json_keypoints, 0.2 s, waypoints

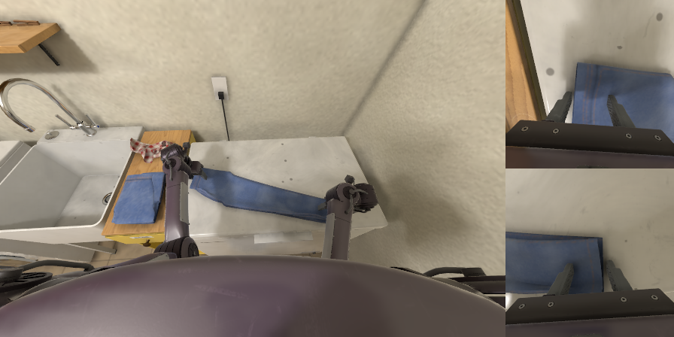R 381 -319 869, 16 14 -98, -13 -98 -17, 55. L 540 261 869, 12 -17 -98, -13 -98 15, 60. Base. Head 0 56. Camera 124 0 1563, 56 0 -83, 0 -100 0
{"right": {"points": [361.7, -336.8, 986.4, 385.8, -282.8, 875.5, 376.2, -356.0, 863.0]}, "left": {"points": [525.9, 280.6, 986.5, 534.7, 221.7, 875.0, 545.0, 299.7, 863.0]}, "base": [0.0, 0.0, 0.000], "head": [0.000, 0.978]}

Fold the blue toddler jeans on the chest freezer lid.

{"right": {"points": [363.1, -330.6, 984.7, 386.1, -282.3, 870.9, 376.3, -356.4, 862.4]}, "left": {"points": [525.6, 275.8, 983.9, 534.8, 221.8, 870.0, 545.1, 300.4, 861.4]}, "base": [-0.1, -0.1, 0.000]}
